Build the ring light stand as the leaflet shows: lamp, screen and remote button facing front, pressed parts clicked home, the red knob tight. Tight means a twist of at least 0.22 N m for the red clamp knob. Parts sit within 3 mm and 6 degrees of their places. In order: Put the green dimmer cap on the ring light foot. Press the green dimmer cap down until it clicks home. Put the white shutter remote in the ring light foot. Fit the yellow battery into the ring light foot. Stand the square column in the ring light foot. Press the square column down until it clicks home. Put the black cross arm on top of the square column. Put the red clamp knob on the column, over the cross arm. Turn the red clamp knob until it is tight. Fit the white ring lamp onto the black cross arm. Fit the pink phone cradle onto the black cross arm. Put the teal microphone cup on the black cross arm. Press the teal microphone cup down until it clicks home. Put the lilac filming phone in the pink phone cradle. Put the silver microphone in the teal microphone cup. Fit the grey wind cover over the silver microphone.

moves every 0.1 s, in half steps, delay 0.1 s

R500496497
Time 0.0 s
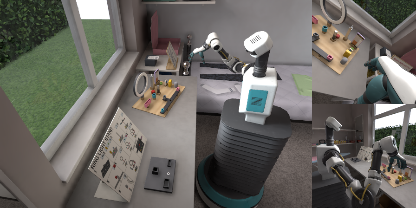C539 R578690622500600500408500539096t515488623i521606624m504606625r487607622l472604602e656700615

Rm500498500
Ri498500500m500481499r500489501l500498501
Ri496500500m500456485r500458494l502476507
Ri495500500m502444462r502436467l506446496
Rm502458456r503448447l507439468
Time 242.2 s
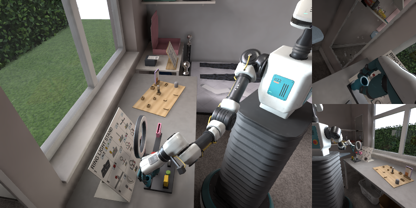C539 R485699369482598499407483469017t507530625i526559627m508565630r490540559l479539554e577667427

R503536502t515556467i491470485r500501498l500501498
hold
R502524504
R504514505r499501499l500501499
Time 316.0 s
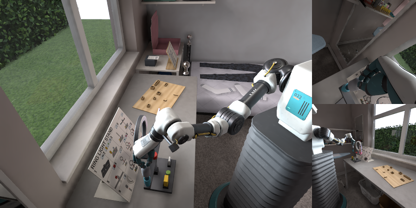C539 R484672370500600500405500468001t517539625i521555625m504554625r490540566l478539560e576651407

R502514497
R503512500
R503514500
R504518501m499503502
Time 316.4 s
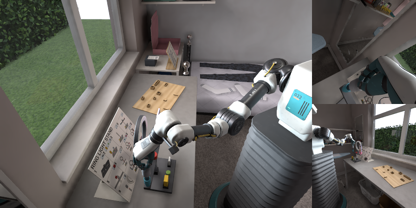C539 R484674369500600500405500468000t517539625i521555625m504552624r490540566l478539560e576652407

R506524499t499500499m499505503
R504528501t499501499m499507505
R504530501m499509505
Rt499502499m500509506
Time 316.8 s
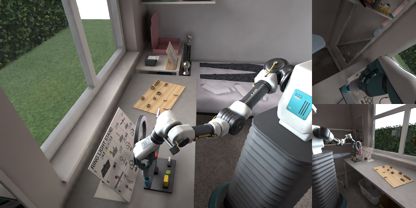C539 R484674369498600500405498468000t517538624i521554625m504552623r490540566l478539560e576653407

Rt498502499m500510506
Rt498503499m501510506
hold
R506532499
R506536499
Rt499500501m499502502
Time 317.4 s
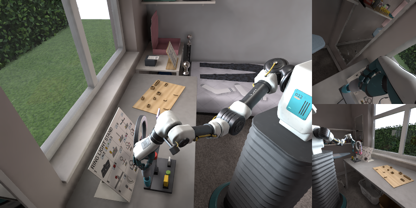C539 R484674369498600500405498468000t516539624i521554625m505553624r490540566l478539560e576653407

Rt498500501m498503503
Rt498499501m497505504
Rm497505504
R504534501m499504504
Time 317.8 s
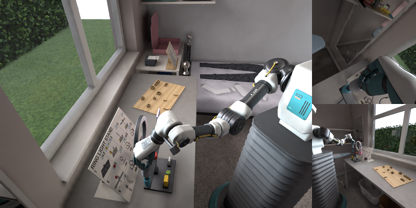C539 R484674369498600500405498468000t514540624i521554625m503553624r490540566l478539560e576653407

R503524502t500501500m500503502
R502512501t501500499i500501500m500504501
R503500500t501498499i500503500m500506501
R503488500t501495500i500505500m499508501
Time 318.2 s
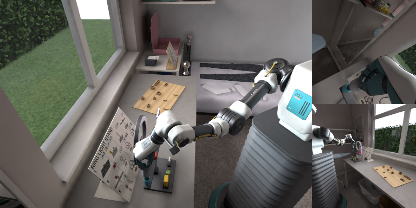C539 R484675369499600500405499468000t514539625i521555625m504550623r490540566l478539560e576652407

R504474501t500481500i500518500m500522502
R507460500t500477500i501523500m502529502
R520450497i502518500m502520501
R532446493m502508500
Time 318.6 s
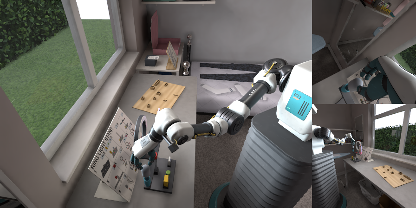C539 R484671369500600500405500468032t515524625i521571625m503571625r490540566l478539560e575651407

R549444491m501500500
R561446490m501499500
R559454491
R549458491
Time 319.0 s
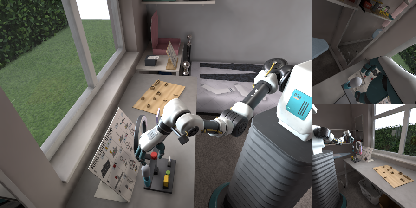C539 R493660368500600500405500468050t515514624i523579625m506579625r490540566l478539560e579651403

R536466491
R526474494
R516484499
R507492500
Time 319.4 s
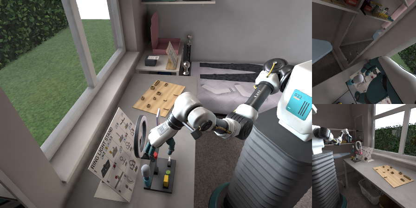C539 R501653366500600500405500468050t515514624i523579625m506579625r490540566l478539560e582651399

hold
hold
hold
hold
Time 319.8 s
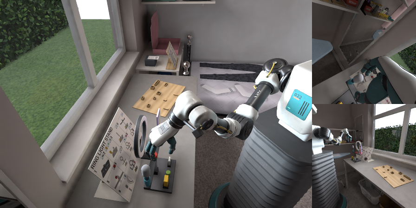C539 R502652367500600500405500468050t515514624i523579625m506579625r490540566l478539560e582651399

hold
hold
hold
hold
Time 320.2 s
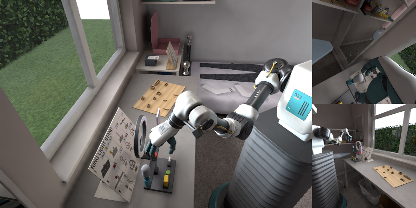C539 R502652367500600500405500468050t515514624i523579625m506579625r490540566l478539560e582651399

done
